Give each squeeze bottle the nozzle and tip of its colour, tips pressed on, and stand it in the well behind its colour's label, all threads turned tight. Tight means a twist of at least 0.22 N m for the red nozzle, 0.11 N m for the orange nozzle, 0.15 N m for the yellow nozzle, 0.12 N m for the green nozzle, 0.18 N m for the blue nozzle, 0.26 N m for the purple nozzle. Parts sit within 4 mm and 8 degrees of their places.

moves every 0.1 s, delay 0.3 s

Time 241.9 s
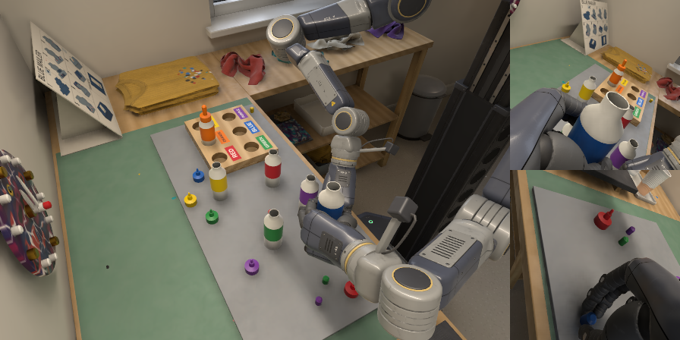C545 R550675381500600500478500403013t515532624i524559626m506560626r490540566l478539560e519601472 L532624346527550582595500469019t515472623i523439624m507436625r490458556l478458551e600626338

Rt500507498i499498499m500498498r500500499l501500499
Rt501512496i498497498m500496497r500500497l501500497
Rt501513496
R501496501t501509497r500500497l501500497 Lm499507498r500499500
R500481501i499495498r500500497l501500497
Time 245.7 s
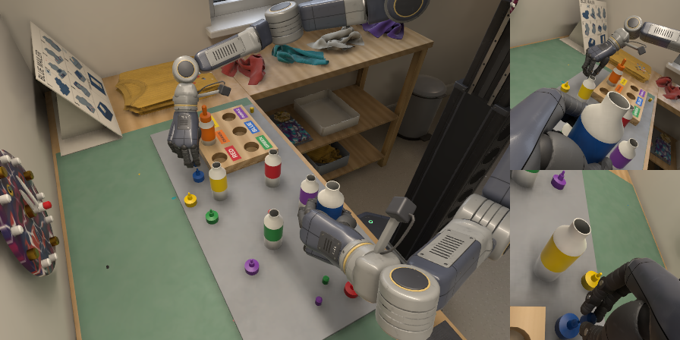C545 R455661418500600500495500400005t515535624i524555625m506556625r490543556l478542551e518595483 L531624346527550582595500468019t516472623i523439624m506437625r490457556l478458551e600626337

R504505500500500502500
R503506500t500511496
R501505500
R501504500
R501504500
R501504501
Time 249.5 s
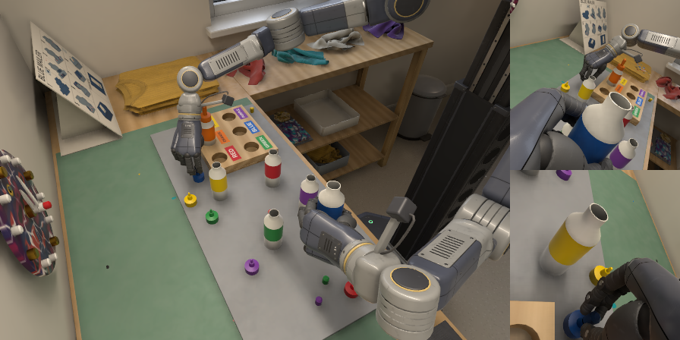C545 R456669417498600500495500400007t514533624i524555625m506557624r490543556l478542551e519599482 L531624346527550582595500468019t515472624i524439625m506437625r490457556l478458551e600626337

R502497500t501501500r500497504l501498503
R501492500m500502500r500498506l501498505e497493498
R500487501500500499500t501500500m500501501l500499503
R501485501m500501501l500500502
R502486500499500499500r500500502l500500502
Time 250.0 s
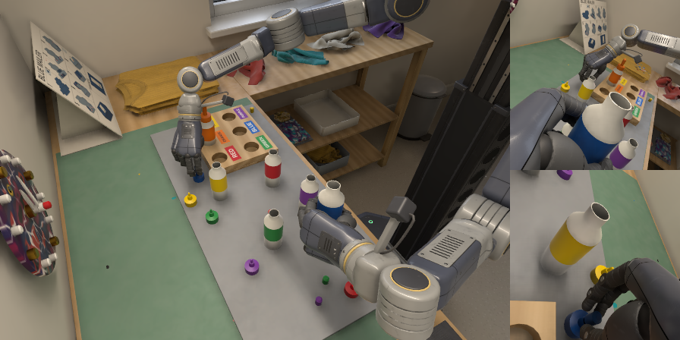C545 R456668417498600500496500400013t514533624i524560625m506560624r490540560l479540554e519598483 L531624346527550582595500468019t515472624i524439625m506437625r490457556l478458551e600626337

R501490500r500500502
Rr500500502
Rr500500502l501500502
Rr500500502
hold
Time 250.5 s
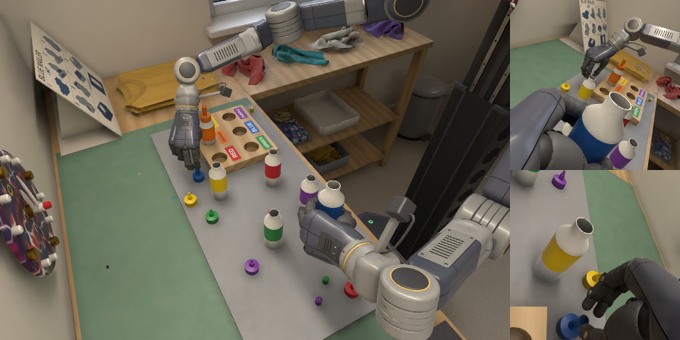C545 R456662418500600500495500400013t515533624i524561625m506561625r490540564l478539558e518596484 L531624346527550582595500468019t515472624i524439625m506437625r490457556l478458551e600626337

hold
hold
R502500500
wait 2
R502499501
hold
Rt500504500i499496500m500495500
hold
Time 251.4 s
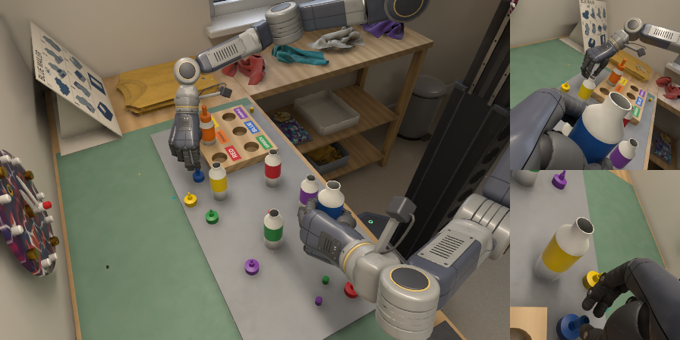C545 R456663417500600500495500400013t515533624i524561625m506561625r490540566l479539559e518596484 L531624346527550582595500468019t515472624i524439625m506437625r490457556l478458551e600626337

Ri500496500m500495500
Rt500503500i500496500m500495500
Rt500503500i500496500m500495500
Rt500503500i500496500m500495499
Rt500503500i500496500m500497499
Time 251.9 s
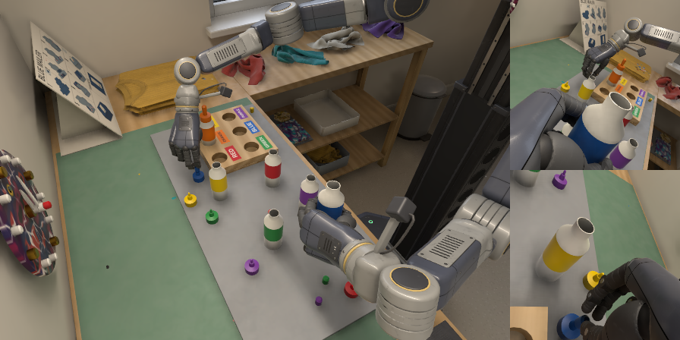C545 R456663417500600500496500400005t515536624i524557625m506557625r490540566l479539559e518596484 L531624346527550582595500468019t515472624i524439625m506437625r490457556l478458551e600626337

Rt500503500m500499500
R502500500t500504500
Rt500503499i499498499m500498499
R502502500t501507497i499496498m499495498r500500498l500500498
R502506500t501506498i499496499r500500497l501500497
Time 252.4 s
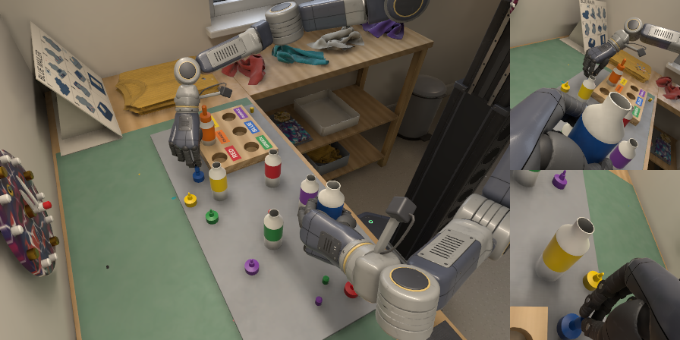C545 R456663418500600500495500400000t515540624i524551625m506551625r490540566l479539559e518596484 L531624346527550582595500468019t515472624i524439625m506437625r490457556l478458551e600626337

R502510501t500503499i500498500m500498500r500500497
R502513502t500505498i499497499m500499500r500500497l500500498
R502517501t501507498i499497499m500499501l500501498
R502520501m500500501r500501498 Lt501492499i500504499
R503522500r500501498
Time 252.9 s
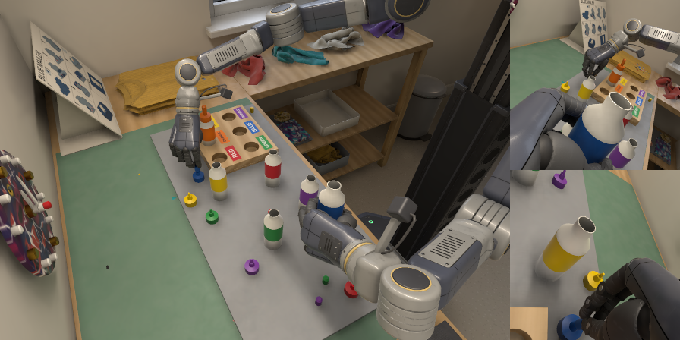C545 R456663417499600499495499400000t515541624i524550625m506547623r490540563l479539557e518597483 L532624346527550582595500468019t515472624i524439625m506437625r490457556l478458551e600625337

R503526500l500500499
R504528500
hold
R503519501
R503505501t500508498i498495498m500499500r500501499l500501499 L496501500
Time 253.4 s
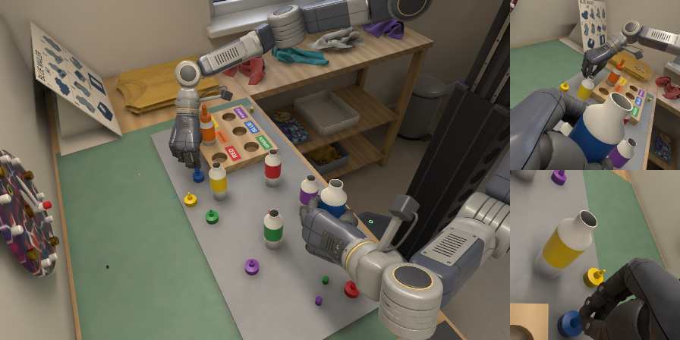C545 R455665418498600499495499400000t516541624i524550625m506546623r490541560l479540555e518598481 L532623346527551582595501468019t516472624i524439625m506437625r490457556l478458551e599625337

R503498501e499495507
R503497501r500501498l500501498
Rt500505498i499496499l501500499
Rt500507497i499496498
Rt500508497i499495498
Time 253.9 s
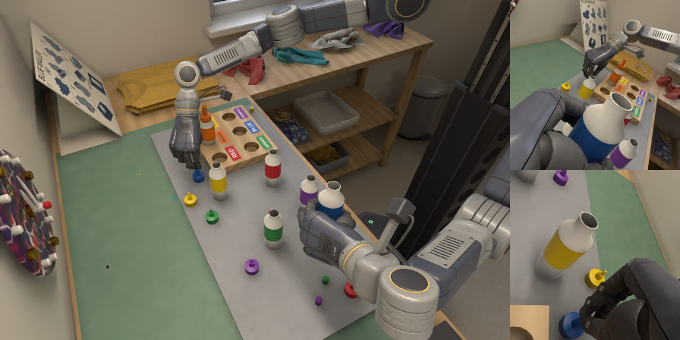C545 R456665417500600500496500400000t516542624i523551626m506548624r490542559l478541553e518597482 L531624346528550582595500468019t516472624i524439625m506437625r490457556l478458551e599625337

Rt500507498
Rt500504499i500497499m501500500
Rr500500501
Rt500503499i499498499l500500501
Rt499496500i500505501m500507501r500500502
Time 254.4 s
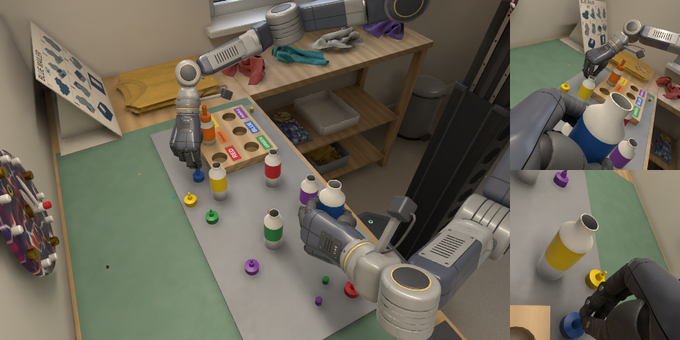C545 R456664418500600500495500400000t516542624i523550625m506548624r490542558l479541552e518596483 L532624346527550582595500468019t516472624i524439625m506437625r490457556l478458551e600626337

Rt499484501i501517501m500518502r500499505l501498503
Rt499478501i500521501m501522501r500500504l500498505
Rt500481500i501519499m500522500r499501503
Ri499511499r500500502l500500504
Rm499505500l500500502
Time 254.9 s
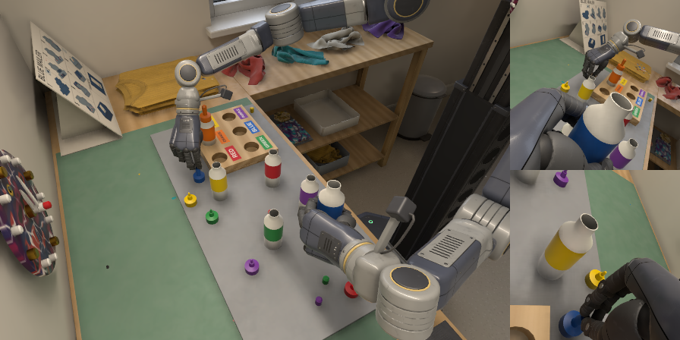C545 R456664418500600500495500400004t515537624i524556626m507555625r490542560l479540554e518596484 L531624346527550582595500468019t516472624i524439625m506437625r490457556l478458551e600626337

Rt500499500r500499501
Rm500499500r500499501
hold
R501501500r500499501
R501508500
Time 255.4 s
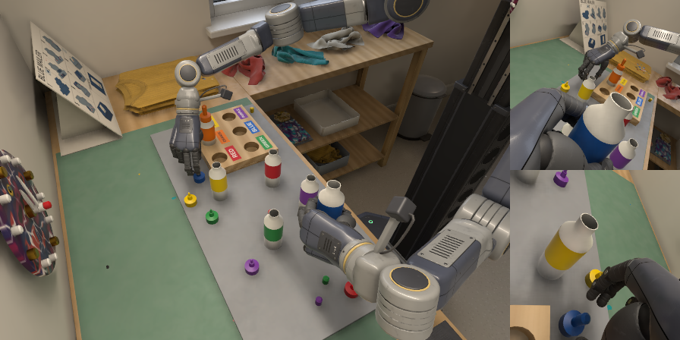C545 R456664418500600500495500400043t515518624i524576626m506576625r490541565l478539559e518596483 L531624346527550582595500468019t516472624i524439625m506437625r490457556l478458551e600626337

R502516500
R502520500
R502520500
R501515500500500500500
R501511500 Lt502491498i499503499m500505498
R502505500
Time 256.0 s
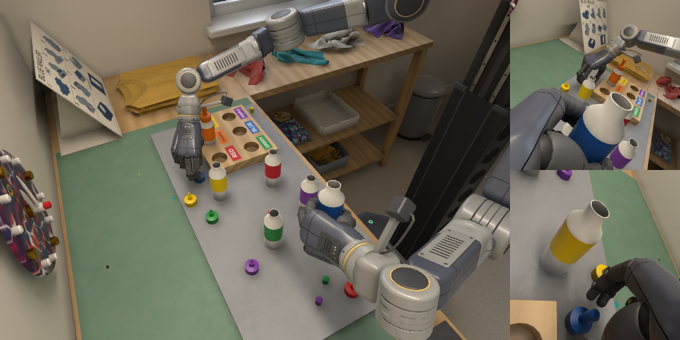C545 R456671417500600500496500400042t515518625i524576626m507576625r490540566l478539559e519600480 L531624346527550582595500468019t516472624i524439625m506437625r490457556l478458551e600626337

hold
R502499501
hold
Rt500505500i500495500m500495500
R503499499 Lt500493498
